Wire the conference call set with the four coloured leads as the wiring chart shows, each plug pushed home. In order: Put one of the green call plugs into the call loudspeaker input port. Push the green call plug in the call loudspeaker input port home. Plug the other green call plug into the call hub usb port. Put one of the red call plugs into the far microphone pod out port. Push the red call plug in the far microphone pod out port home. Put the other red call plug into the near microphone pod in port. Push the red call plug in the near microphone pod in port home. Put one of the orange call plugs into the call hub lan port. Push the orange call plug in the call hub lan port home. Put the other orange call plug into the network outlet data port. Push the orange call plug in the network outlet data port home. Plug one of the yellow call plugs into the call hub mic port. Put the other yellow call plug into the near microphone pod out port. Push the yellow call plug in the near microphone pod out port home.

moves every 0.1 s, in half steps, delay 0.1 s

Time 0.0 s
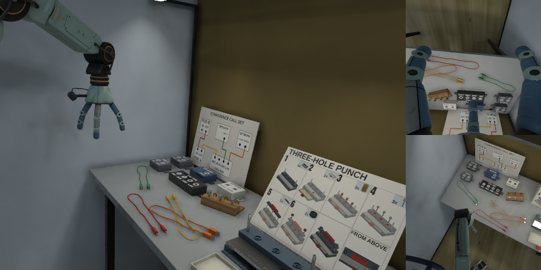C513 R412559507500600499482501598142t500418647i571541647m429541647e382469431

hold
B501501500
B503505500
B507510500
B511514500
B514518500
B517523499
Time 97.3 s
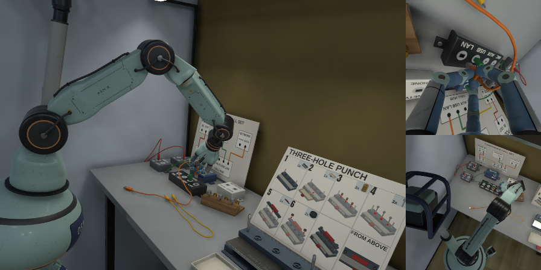C513 R498606550468583546452444568005t500493645i511506646m489506646e460496493

hold
R499500502
hold
hold
hold
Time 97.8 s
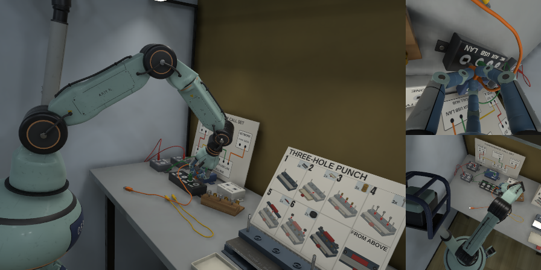C513 R498609551468582547454443568005t500493645i511506646m489506646e461498493

R499510494500502500500
R499516492500504500500
R499512494
hold
hold
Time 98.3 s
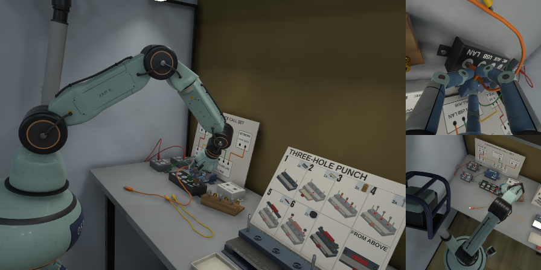C513 R497611549469582547455443569005t500493645i511506646m489506646e462499493

hold
R502498501
R502498504
R501504506
R500508507
R499510504
R500508500
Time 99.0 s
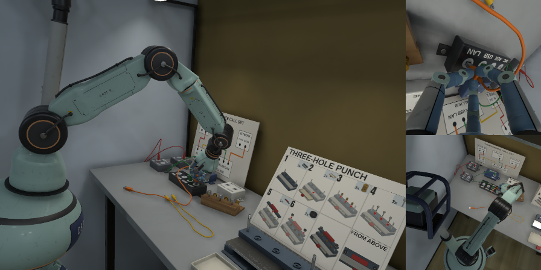C513 R498612551469583547455444569005t500493645i511506646m489506646e462500494

hold
hold
hold
R500508500
R499514502
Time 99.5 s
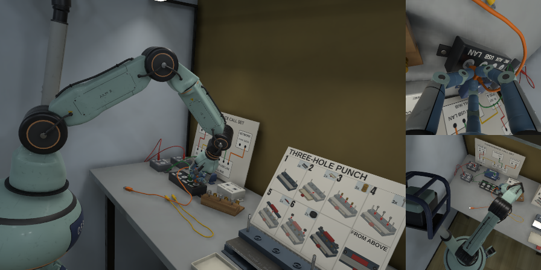C513 R498613550469582547455443569005t500493645i511506646m490506646e462500494

R499512502
hold
hold
R500502500t500502499i479494488m520492488
R500500500t500501500i493499497m506498497
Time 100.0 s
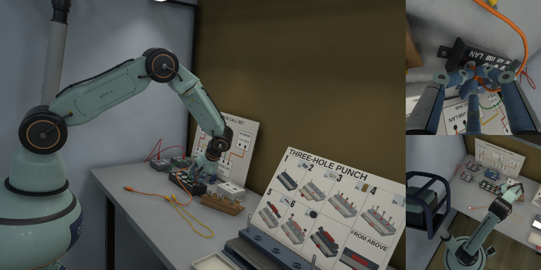C513 R498614550469582547455443569005t500493644i511506646m490506646e463501494

Rt500499500i501501500m499501500
Rt500497500i503502500m498502500
Rt500496500i503502500m498502500
hold
R500498500i501501500m499501500
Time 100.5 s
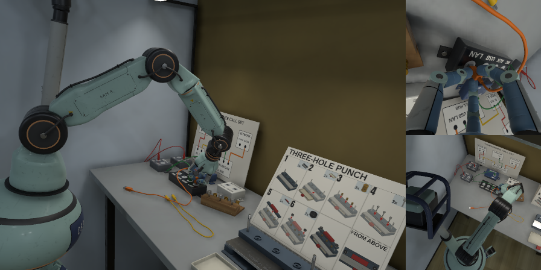C513 R498614550469582547455443569012t500489645i514507646m486508646e463501494

R498488503t500498500i499500500
R496480505t500496501i499500500
R498486503t500496501i500501500
Rt500496501
Rm499500500
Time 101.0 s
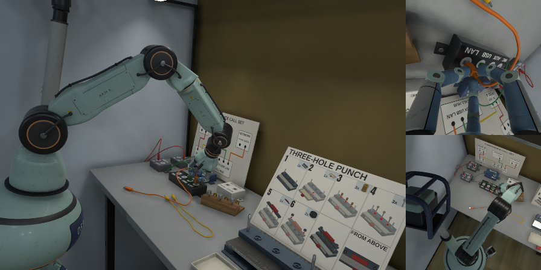C513 R497611551469583547455444569016t500484646i514508646m486508646e461499494

hold
Rt500504500i496498500m504498500
R499500502m504498500
Ri496498500m504498500
Rt500504501i496497500m504498500
Rt500502499i497498498m503498498
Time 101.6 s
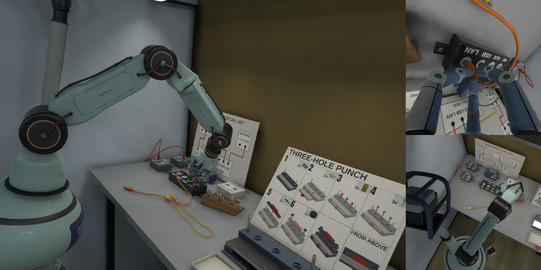C513 R497611551469583547455444569009t500487646i511507647m489506647e461499494

Rt500504498i494496496m506496496
Rt500506497i492495496m508495496
hold
hold
R500502500
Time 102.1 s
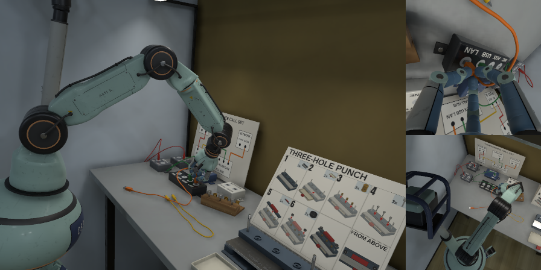C513 R497611551469583547455443569006t500489646i510506646m491505646e461499494

hold
R500504500
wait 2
R500506500
R500510500
R500514500
R501516498
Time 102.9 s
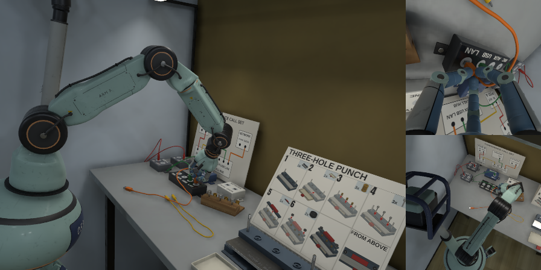C513 R497612551469582547455443569006t500491645i510507647m491507647e462499494

R501518498
R501520498
R501522498
R500524500
R500518500
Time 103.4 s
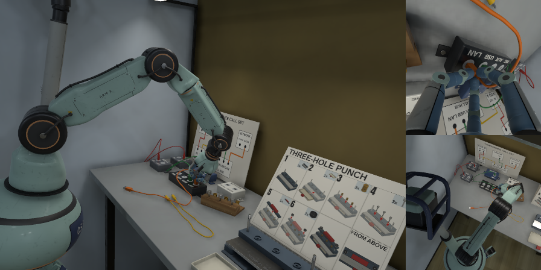C513 R498614551468582548455443569006t500493644i510508647m490508647e463501494

hold
hold
R499506502
R500498500t500498500i496495497m504495497
Rt500493501i501499499m498499499
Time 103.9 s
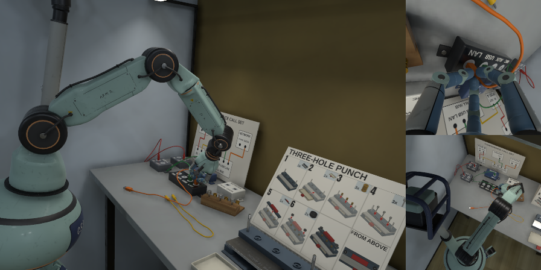C513 R498613551469582547455443569006t500492645i510507647m490507647e463501494

Rt500491502i505502500m494502500
R501500498t500491502i506503501m494503501
Rt500495501i506503501m494503501
R501496498500502500500t500496500i505502500m495503500
R505476489501504498500t500497500m497502500
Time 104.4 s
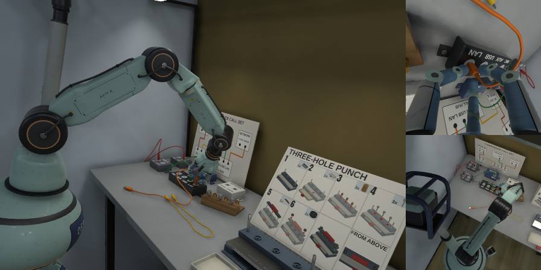C513 R498613550469582547455443569022t500481647i517510647m483510647e462500494

R512450479502506497500
R515422472502514494500
R508408469502518494500
R474414471502518501500
R437434474497518510500
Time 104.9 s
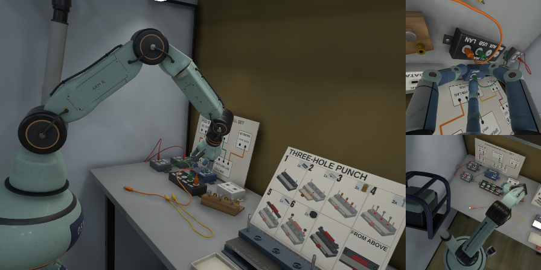C513 R500595544478583552461444573026t500479647i518510647m482510647e455488487

R410464482494516518500
R398490488494514525500
R397512490492512529500
R399526494491512530500
R399536496488512531500
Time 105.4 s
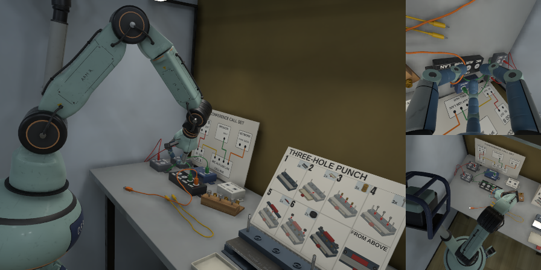C513 R474590540470581551484443581026t500479647i518510647m482511647e442475483

R402548496485510534500
R409556496485508534500
R414566497483508534500
R421572500482506532500
R430574501483504530500
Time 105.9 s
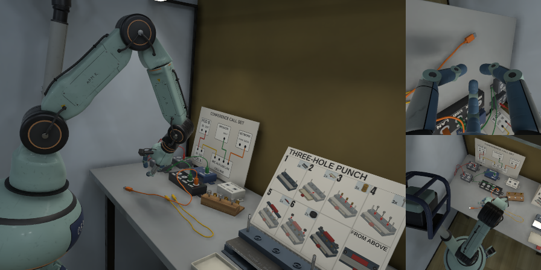C513 R448605538450575543508454589026t500479647i518510647m482511647e445479489

R450566504486502522500
R471554506489500515500
R489530505495500506500
hold
hold
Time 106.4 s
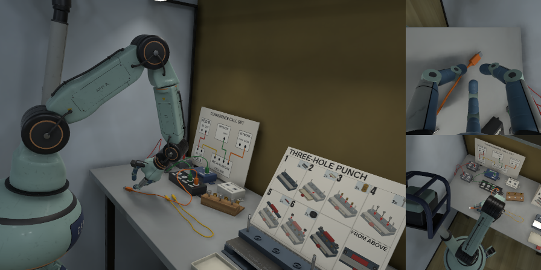C513 R438618539440571537516465592026t500479647i518510647m482511647e454492498

hold
R494502505
R485504511
R478504514
R474506516
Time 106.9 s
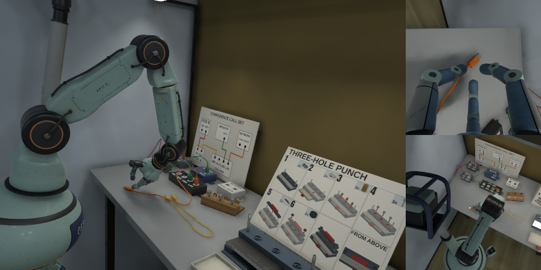C513 R436618541440571537515465592026t500479647i518510647m482511647e454492499

R473510517500498500500
R474514516
R479522512
R488528506
R495524504
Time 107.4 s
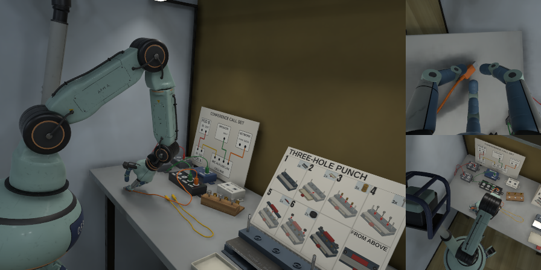C513 R430623544439571537515465592026t500479647i518510647m482511647e453494504

R499518502
R500510500
hold
hold
Rt500502502i495497500m504496500
Rt500502501i496498499m503497499
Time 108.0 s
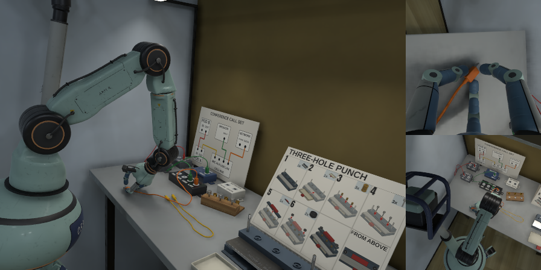C513 R429625544439571536515465592024t500482645i518510647m483511646e454497505

Rt500507497i487493494m512492494
R500506503t500512493i481489488m519488488
Rt500514492i481489487m521486486
Ri487493492m518485488
R502502501i492496496m517484488
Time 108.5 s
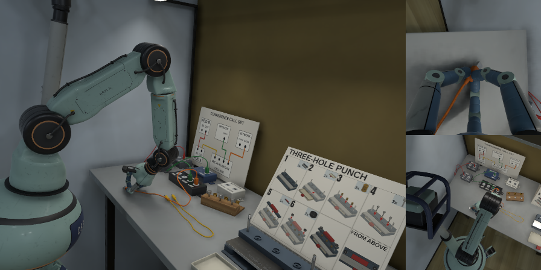C513 R429626544439571536515465592006t500487644i504502639m488510645e454497505

hold
Rm517484487
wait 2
R500500500m517483487
R500496500501500498500
R500490500
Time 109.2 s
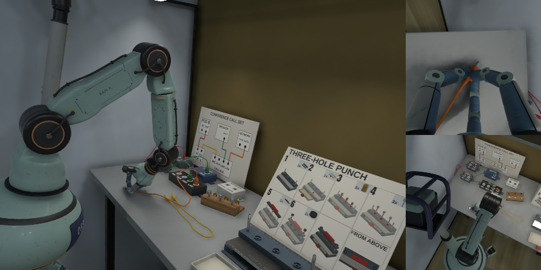C513 R429626545439571537515465592006t500486644i503501640m488510645e454497505

R501486498502500497500t500509497i500501501m511485492
R501476498502498494500t500509496m510485491
R504466498503496492500
R512452494503494485500i501501501
R518438488504490478500
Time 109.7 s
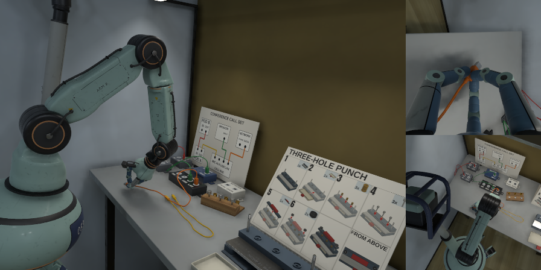C513 R430619544443573537511462592006t500486645i503502640m488509645e451492503

R527430483504488471500m510485492
R532430479503488468500t500511494i499499499m511484491
R536434477503488465500
R535438478503490465500t500513493i497498498m513483489
R537442480502490467500t500515492i496497497m515482487
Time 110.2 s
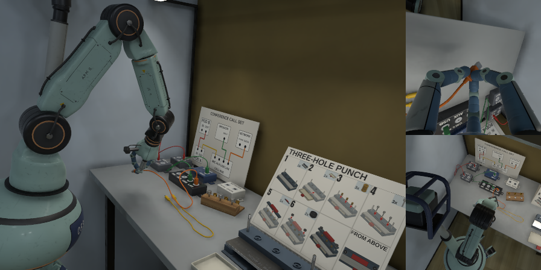C513 R439602539463586535489458590006t500485645i503502640m487508645e435472490

R540444479502488467500t500516491i495496496m516481486
R543448482501490464500i496497497
R548452485500490463500i497498498
R549458486498490464500i498499499m516481486
R554460487498492464500t499514492i501500501m514482488
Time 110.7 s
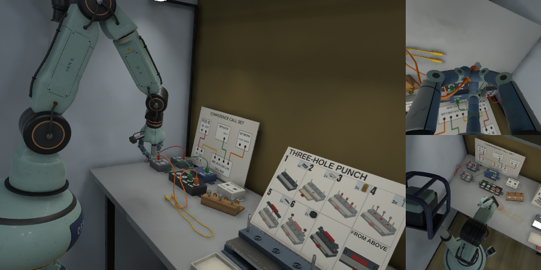C513 R453586533492594534465465587005t500486645i502501639m487508645e416461476

R557462486498492464500t499516491i499499500m516480486
R561464487498490464500t499517491
R567466489497490463500t499516491
R569470490496492465500t499514492i502500501m514481487
R575470492496492465500t499516491i500499500m516480485
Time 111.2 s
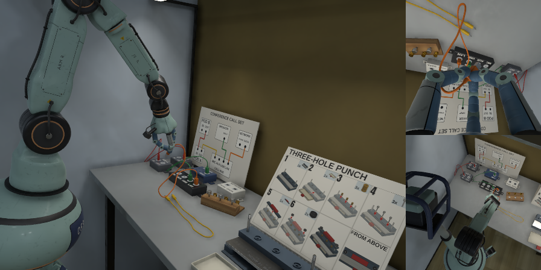C513 R470578530518593533449480584005t500486645i502501639m487508645e410459471

R579472493494490464500t499516491
R585480495494490464500t499516491
R593488500494488464500t499516491
R600500505493486468500t499516491
R603514510492486470500t499516491i501500501m516479485
